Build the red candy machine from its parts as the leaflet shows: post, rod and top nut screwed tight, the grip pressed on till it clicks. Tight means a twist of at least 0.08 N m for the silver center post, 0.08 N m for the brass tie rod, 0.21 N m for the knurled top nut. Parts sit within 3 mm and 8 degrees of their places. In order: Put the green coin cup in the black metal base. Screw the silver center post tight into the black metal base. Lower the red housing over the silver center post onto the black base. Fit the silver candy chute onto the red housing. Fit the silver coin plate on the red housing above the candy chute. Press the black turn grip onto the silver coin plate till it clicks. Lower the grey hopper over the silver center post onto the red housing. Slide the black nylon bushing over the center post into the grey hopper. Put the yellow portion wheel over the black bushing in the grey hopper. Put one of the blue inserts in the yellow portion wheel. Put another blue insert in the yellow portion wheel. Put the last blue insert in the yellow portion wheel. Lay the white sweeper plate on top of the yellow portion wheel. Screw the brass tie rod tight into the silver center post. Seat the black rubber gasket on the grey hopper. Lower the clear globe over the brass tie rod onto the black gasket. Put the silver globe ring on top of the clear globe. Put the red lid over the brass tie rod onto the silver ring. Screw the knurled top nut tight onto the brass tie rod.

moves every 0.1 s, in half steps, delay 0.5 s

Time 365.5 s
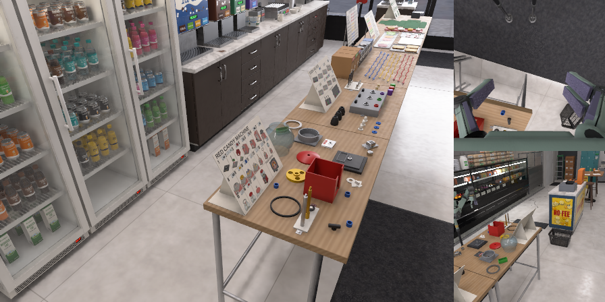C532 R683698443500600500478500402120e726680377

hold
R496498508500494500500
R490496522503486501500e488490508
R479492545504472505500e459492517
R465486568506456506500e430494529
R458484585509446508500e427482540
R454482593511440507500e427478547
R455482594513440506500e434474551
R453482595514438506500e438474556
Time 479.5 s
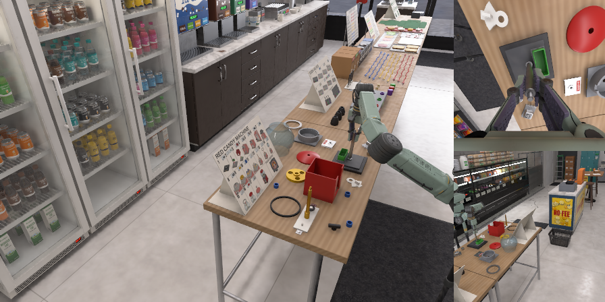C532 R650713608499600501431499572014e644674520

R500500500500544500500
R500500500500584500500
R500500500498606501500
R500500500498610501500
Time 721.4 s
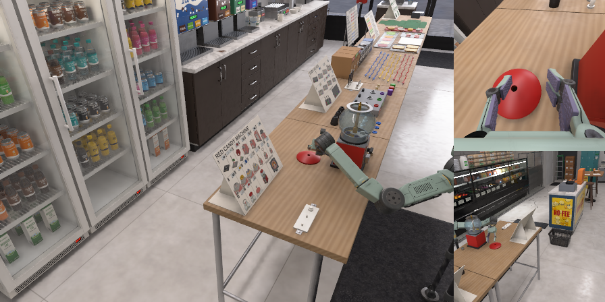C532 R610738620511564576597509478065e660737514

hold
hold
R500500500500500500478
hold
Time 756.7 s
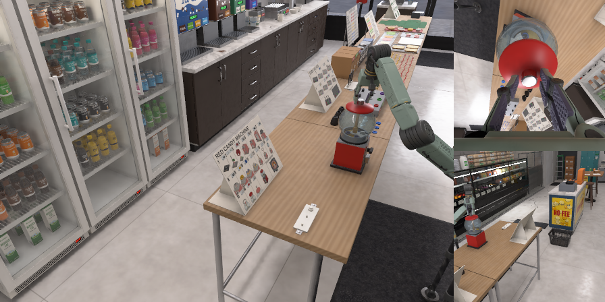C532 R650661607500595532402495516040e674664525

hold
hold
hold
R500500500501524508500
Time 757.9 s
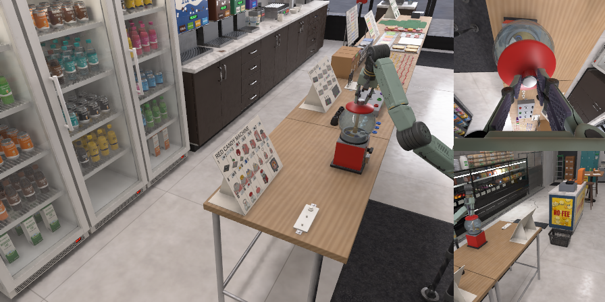C532 R650661607502595531430479568029e671667528

R498502501503606537500e498504492
R500502500503604537500e498504494
R500502500502608537500e499504496
R500502500501608535500e499502498
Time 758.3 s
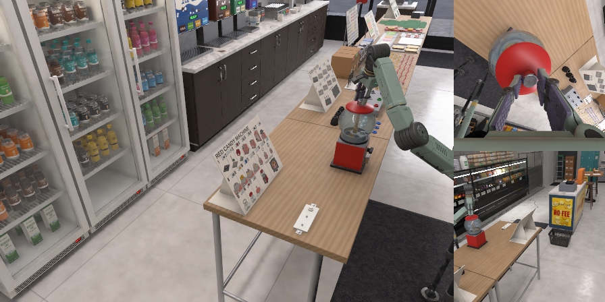C532 R650660607500595531503469595029e671667528

R498504501499608536500e500500500
R498504501499604536500e500502500
R500506500500606538500e499502498
R498506501500608538500e499502496
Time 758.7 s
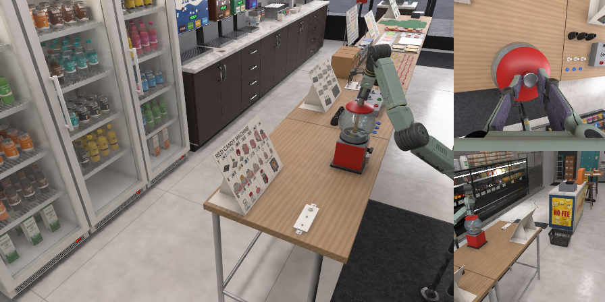C532 R650660607500595532574479564029e671667527

R498506501500606538500e499502498
R498504501500606540500e499502498
R498504501500606540500e501502496
R498502501502606539500e498502494
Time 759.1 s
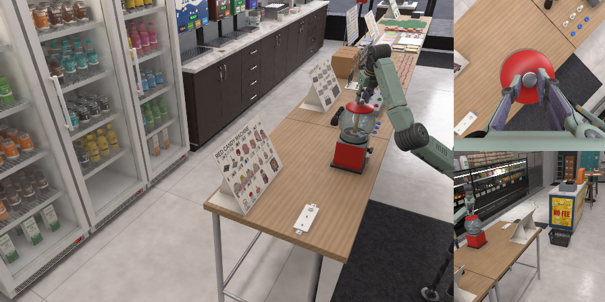C532 R650660607501594533600498503028e671667528

R500502500504606539500e498504492
R500502500504606539500e499504490
R498500501503606537500e499504492
R498500501503608537500e498504494
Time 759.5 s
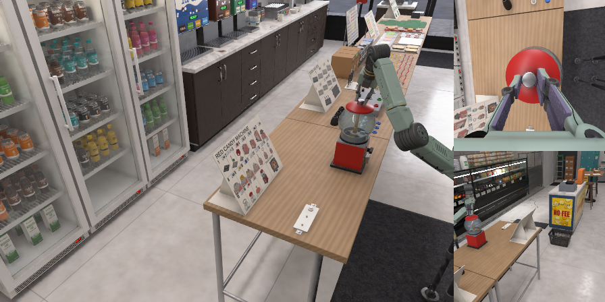C532 R650661607501595531563523426029e671667528

R500500500503604535500e498504494
R500500500501604535500e499502498
R500502500502606537500e499500498
R500502500501584529500
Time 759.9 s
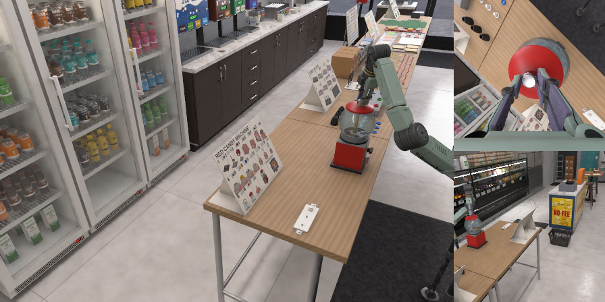C532 R650661607500595531497531405029e671667528

R497502499499542515500
R498504501e502496499
hold
hold
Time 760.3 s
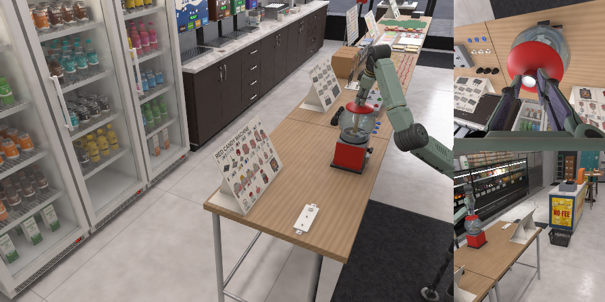C532 R650661607500594533419519444028e671668528

hold
R498504501498498501512
hold
hold
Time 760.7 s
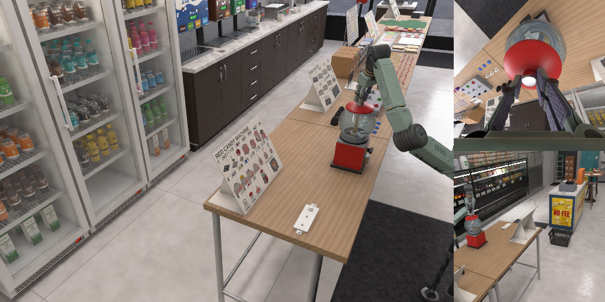C532 R650660607501594533409514461028e671668528

R500500500501500502500
hold
hold
R500500500499478492500
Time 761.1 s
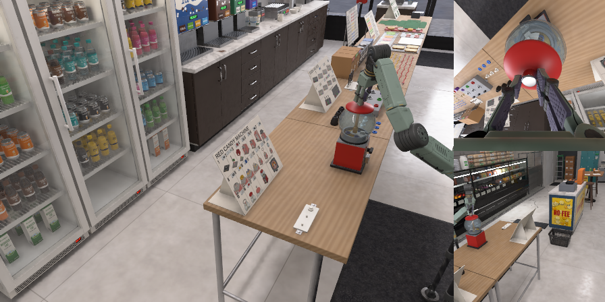C532 R650661607501595532409514460033e671668528

R500500500500440479500
R500500500500410468500
R500500500500402466500
R500500500500402466500e514486491
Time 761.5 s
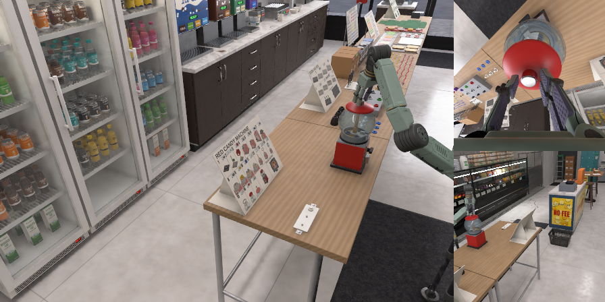C532 R650661607500595533410514459040e671668527

R500500500500398466500e505494496
R500500500500402466500e499500498
R500500500502400466500e498498501
R500500500502400466500e500502500
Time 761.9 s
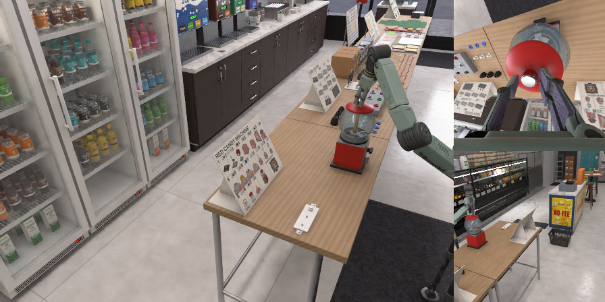C532 R650661607500595532456529415040e673665525

R500500500500400466500e500502500
R500500500499400465500e499500503
R500500500500402466500e500500500
R500500500502400466500e499502498
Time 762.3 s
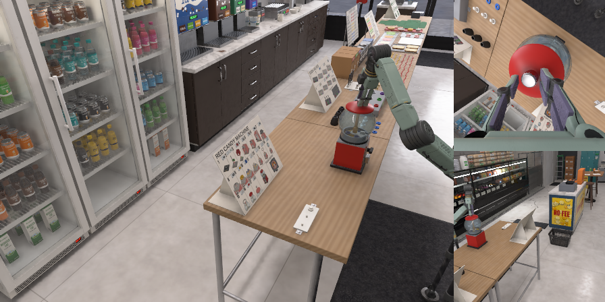C532 R650661607500595532521532408040e674664524

R500500500500400466500e500500500
R500500500499400465500e500500500
R500500500500400466500e500500500
R500500500500398466500e500502500
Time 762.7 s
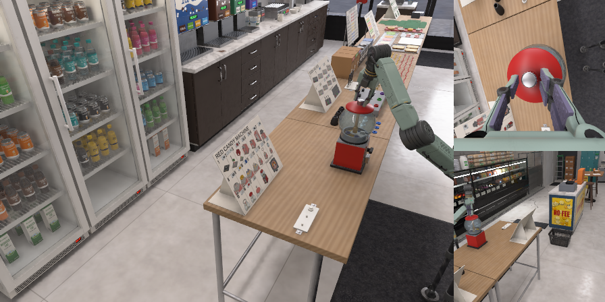C532 R650661607500595532588516455040e674664525

R500500500500400466500e500502500
R500500500502402466500e500500500
R500500500501398464500e499500498
R500500500499398465500e500500500
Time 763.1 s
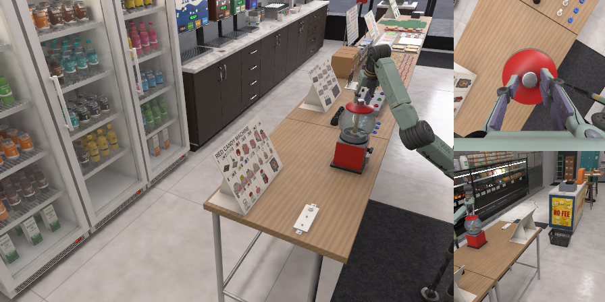C532 R650661607499595532596492526040e674664525

R500500500499400465500e500500500
R500500500500402466500e500502500
R499500498500398466500e500502500
R500500500500398466500e500500500
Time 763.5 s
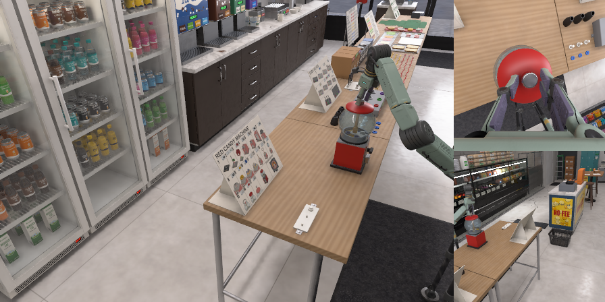C532 R650661607500595532559474577040e674664525

R500500500500400466500e500500500
R500500500499400465500e500500500
R500500500501398464500e500500500
R500500500500400466500e501502497
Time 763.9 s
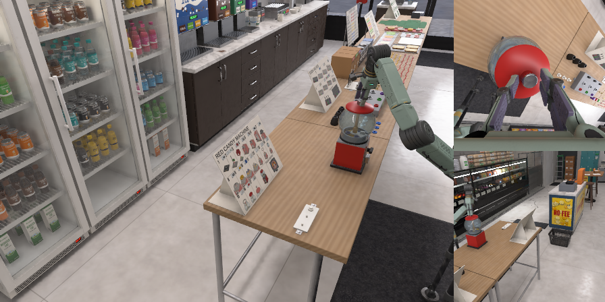C532 R650661607500595532486468594040e674664525

R502500499500402466500e500500500
R503500501500424475500e500500500
R500500500500460487500
hold
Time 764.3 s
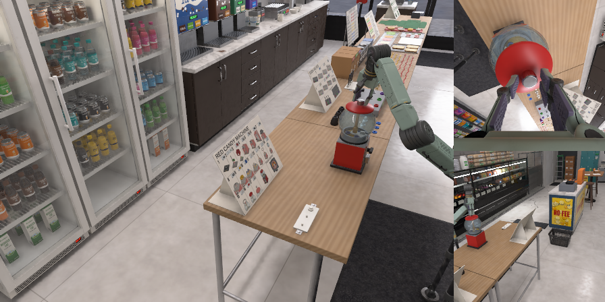C532 R650661607500595532421481557040e674664525

hold
R500500500500500500477
hold
hold
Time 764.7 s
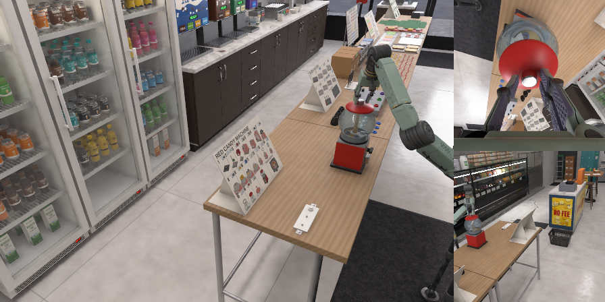C532 R650661607500595532400497508040e674664525

hold
hold
hold
hold
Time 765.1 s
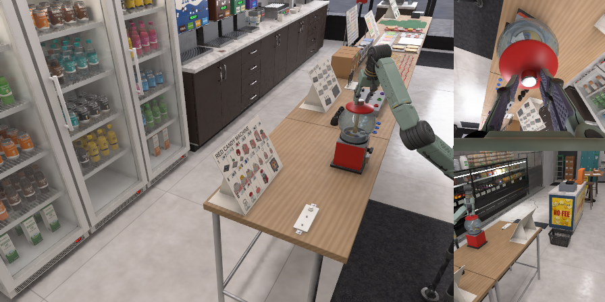C532 R650661607500595532400497508032e674664524

hold
R500500500500524506500
R500500500500564521500
R498500501500596534500
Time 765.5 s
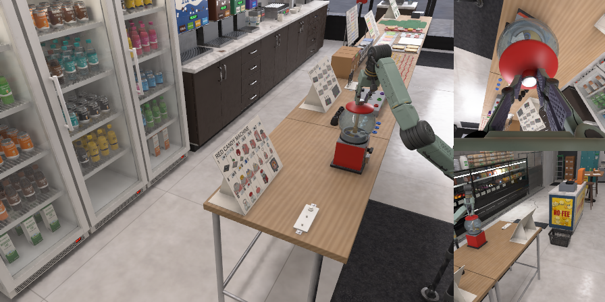C532 R650661607499595532400497508028e674664524

R498500501502604539500
R499500503502604539500e491512505
R498500501502606539500e497504497
R500500500502608539500e500502494
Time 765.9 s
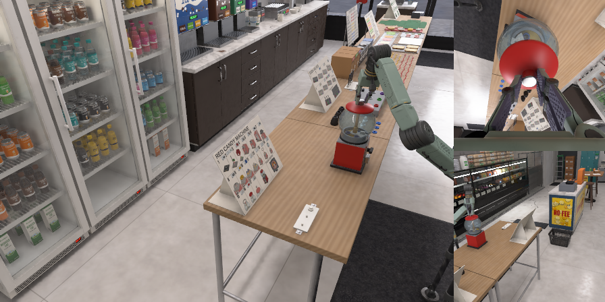C532 R650661607502595532408489537028e673665526

R500500500504608539500e499504492
R500500500506606538500e499504490
R500502500505608536500e499504490
R500502500503606537500e498504494
